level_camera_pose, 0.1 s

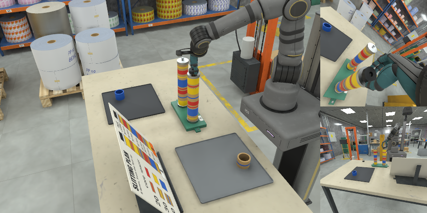R 111 579 1041, 0 100 0, 4 0 100, 32, tips 7 16 104, 20 61 105, 3 59 105. Base. Camera 1646, -3 59 81, 100 5 0
R528645510500600500504500600032t500500500i500500500m500500500 B500500500

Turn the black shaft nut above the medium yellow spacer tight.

R528644510500600500495500600035t501498500i500502500m500502500
